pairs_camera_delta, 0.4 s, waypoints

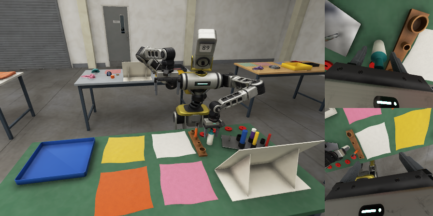R 26 -87 986, -1 90 44, -99 4 -10, 110. L 317 180 1157, -1 89 45, -99 5 -13, 66. Base. Camera 738, 1 -90 -44

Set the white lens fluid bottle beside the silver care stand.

R: position x=+0 y=+0 z=+0 | L: position x=+0 y=+0 z=+0 grip=-6 | base forward=+0 left=+0 turn_left=+0.0
